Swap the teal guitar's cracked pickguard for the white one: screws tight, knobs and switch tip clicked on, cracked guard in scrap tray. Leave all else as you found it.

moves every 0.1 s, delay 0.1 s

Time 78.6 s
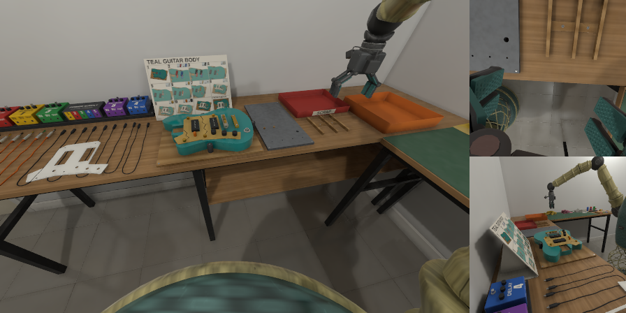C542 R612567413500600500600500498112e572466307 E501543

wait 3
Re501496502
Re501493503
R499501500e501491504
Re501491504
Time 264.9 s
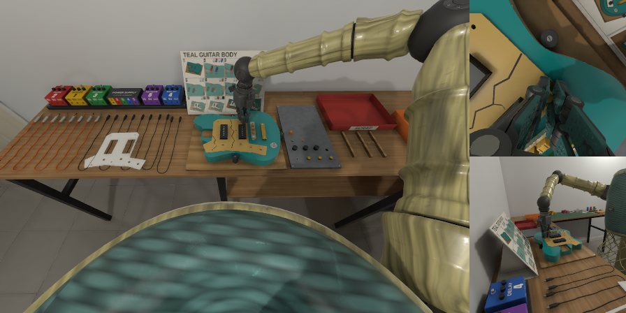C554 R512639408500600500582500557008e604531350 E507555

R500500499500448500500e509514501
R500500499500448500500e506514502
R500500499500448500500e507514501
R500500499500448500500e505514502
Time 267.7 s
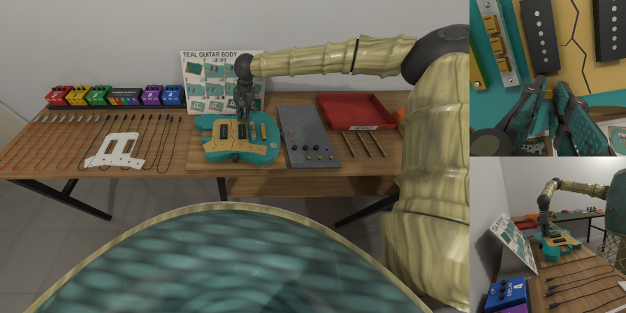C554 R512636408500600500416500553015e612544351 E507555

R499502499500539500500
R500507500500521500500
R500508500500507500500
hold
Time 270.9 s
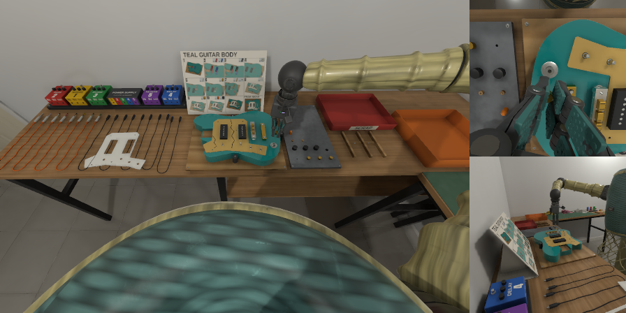C554 R548627374499600501406499533008e649539322 E507555

R541509462499522499500e535508457
R535516467499519499500e529512463
R525526476499514500500e519514475
R516532485499509500500e512516487
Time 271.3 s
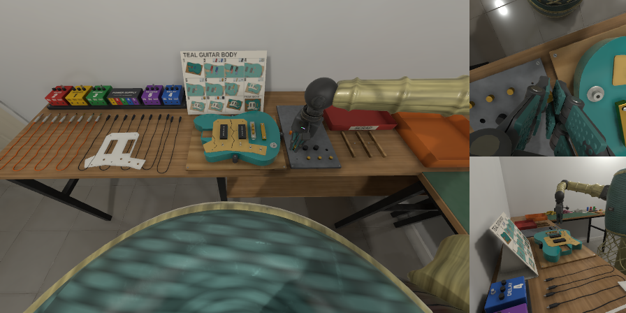C554 R564632359499600500420499560008e665543303 E507555

R508532492499505499500e506517498
R503528497
R500517499
R499506499
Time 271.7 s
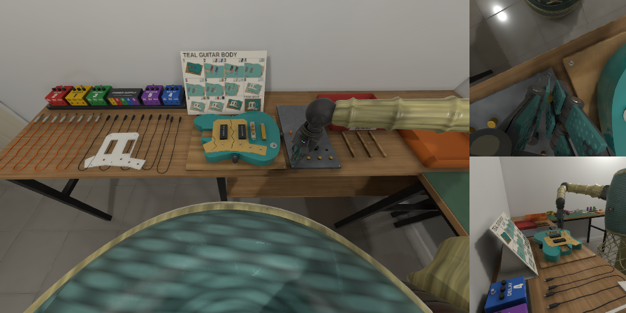C554 R568645356500600499424501565008e668549301 E507555

hold
R500500500
hold
hold
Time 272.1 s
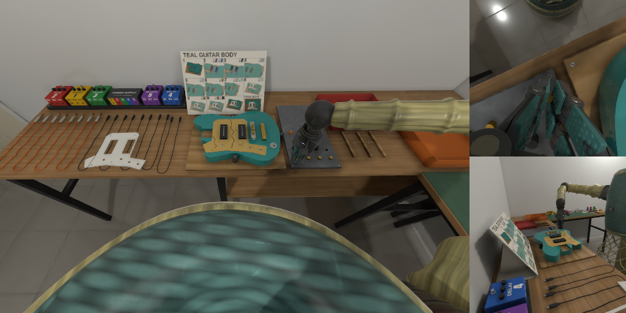C554 R568646356500600499424500565008e668550301 E507555

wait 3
R499500500
hold
R499499500
hold
hold
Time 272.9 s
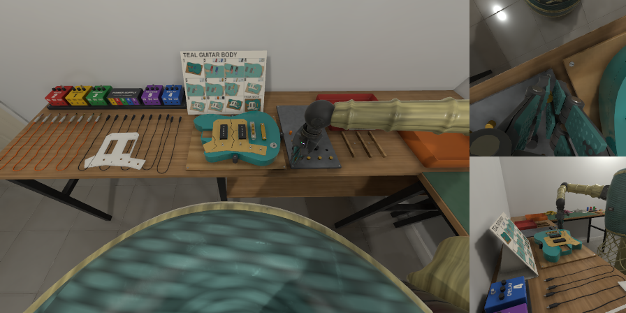C554 R568646356500600499424500565008e668550302 E507555

R504502506
R509505511
R510507511
R508507508
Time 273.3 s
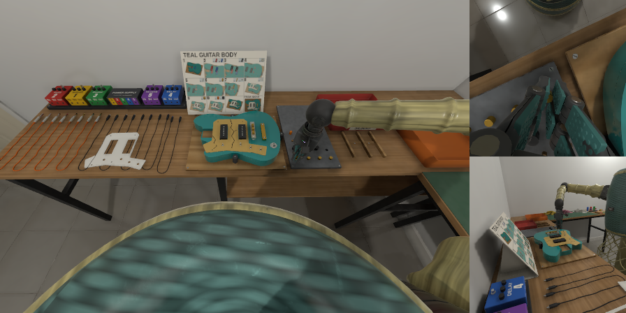C554 R570647359500600499424500565008e668550301 E507555

R503506504
R500506502501500500500
R499507501
R499510501
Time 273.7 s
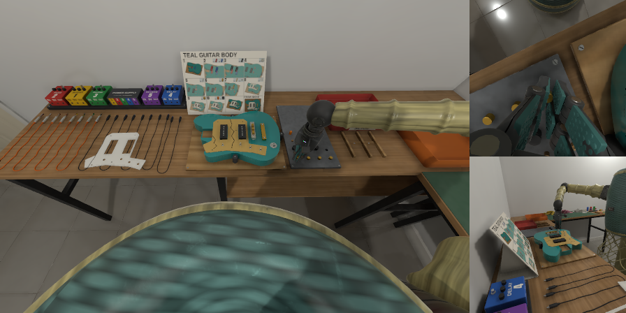C554 R572649361500600500424500565008e668551302 E507555

hold
hold
R500506500e501505499
R500502500e503505497
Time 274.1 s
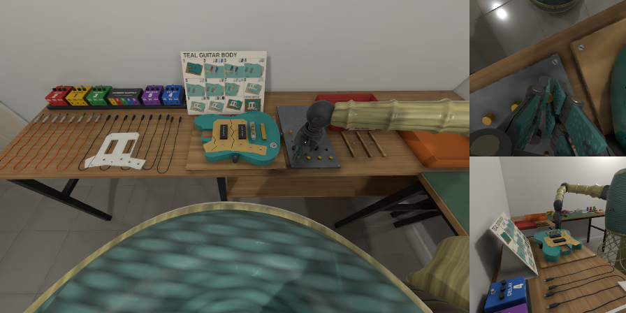C554 R572649361500600500424500565008e668551302 E507555

R500501501
hold
R499502500
R499503500
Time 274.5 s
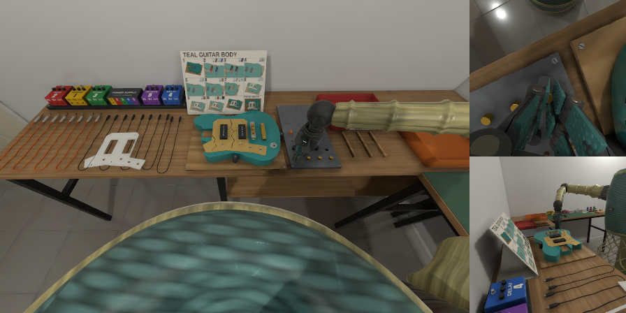C554 R572650361500600500424500565008e668552301 E507555

R499504500
R499505499
hold
hold
